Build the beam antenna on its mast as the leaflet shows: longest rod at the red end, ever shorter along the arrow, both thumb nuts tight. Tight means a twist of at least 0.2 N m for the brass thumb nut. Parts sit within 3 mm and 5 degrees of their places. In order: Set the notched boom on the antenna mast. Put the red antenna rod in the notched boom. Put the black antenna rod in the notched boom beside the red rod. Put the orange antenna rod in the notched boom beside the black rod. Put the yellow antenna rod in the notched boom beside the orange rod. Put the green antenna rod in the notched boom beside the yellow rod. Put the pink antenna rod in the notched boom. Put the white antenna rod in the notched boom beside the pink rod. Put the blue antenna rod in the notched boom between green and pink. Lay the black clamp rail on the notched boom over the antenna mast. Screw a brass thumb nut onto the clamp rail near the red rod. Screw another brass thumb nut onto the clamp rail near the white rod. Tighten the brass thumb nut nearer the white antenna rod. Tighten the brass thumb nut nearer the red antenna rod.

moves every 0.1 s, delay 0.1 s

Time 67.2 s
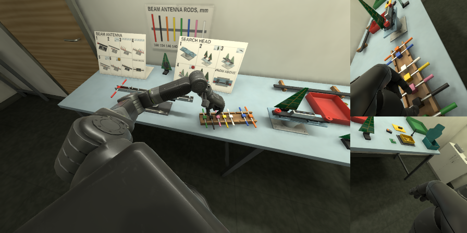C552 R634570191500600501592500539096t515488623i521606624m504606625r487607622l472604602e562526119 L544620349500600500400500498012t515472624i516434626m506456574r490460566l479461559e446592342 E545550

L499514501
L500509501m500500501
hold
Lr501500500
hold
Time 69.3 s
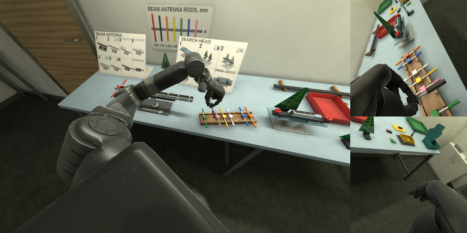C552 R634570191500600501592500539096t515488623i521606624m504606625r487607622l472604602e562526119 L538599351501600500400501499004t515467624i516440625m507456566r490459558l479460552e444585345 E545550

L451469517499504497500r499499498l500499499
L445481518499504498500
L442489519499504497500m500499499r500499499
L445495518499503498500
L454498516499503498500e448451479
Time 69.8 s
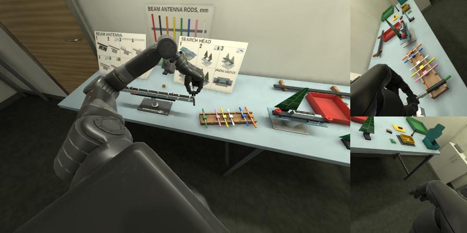C552 R634570191500600501592500539096t515488623i521606624m504606625r487607622l472604602e563526119 L514588358506600499400506505005t515467624i515440625m507455563r490458556l478459551e423572342 E545550

L462500513499503498500e456431479
L463500513499503498500e464406475
L455499515500503498500e473410470
L447498519500502497500
L441499521500503496500
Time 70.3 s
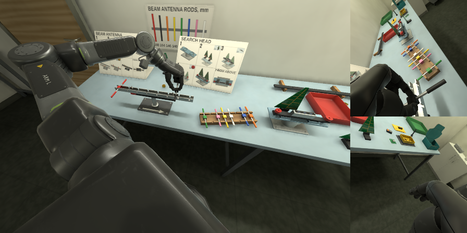C552 R634570191500600501592500538096t515488623i521606624m504606625r487607622l472604602e563526119 L494588365509600499401509510005t515467624i515440625m507455563r490458556l479459551e403539331 E545550

L440500521499504497500
L440501520499505497500
L441500519499504497500
L441500519499504497500e491505490
L441500519499504498500e492513494
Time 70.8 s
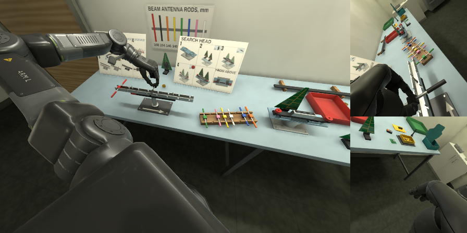C552 R634570191500600501592500539096t515488623i521606624m504606625r487607622l472604602e563526119 L466587374516599497402516515005t515467624i515440625m507455563r490458556l479459551e396529320 E545550

L443500519499505498500e495516499
L445501518499505498500
L449500517499504498500
L454501516499504498500
L460502514
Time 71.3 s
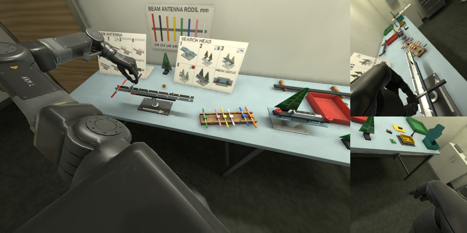C552 R634570191500600501592500539096t515488623i521606624m504606625r487607622l472604602e563526119 L439587383521598496404521521005t515467624i515440625m507455563r490458556l479459551e394534320 E545550

L467506511500503499500
L476514508
L485520505500502500500
L494521503
L499516501
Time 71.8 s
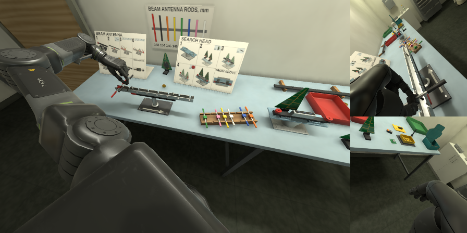C552 R634570191500600501592500539096t515488623i521606624m504606625r487607622l472604602e563526119 L426593387523597495406523524005t515467624i515440625m507455563r490458556l479459551e397539324 E545550

L501508500
hold
hold
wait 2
L502499501
L503499500
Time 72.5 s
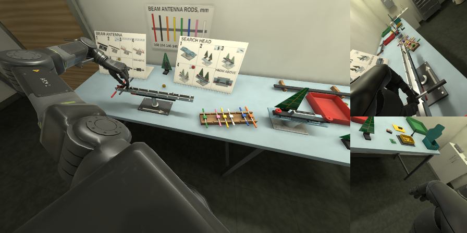C552 R634570191500600501592500539096t515488623i521606624m504606625r487607622l472604602e563526119 L426596387522597495406523524005t515467624i515440625m507455563r490458556l479459551e398540325 E545550

hold
hold
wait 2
L501500500499499500500
L501502500499498500500
L501504500
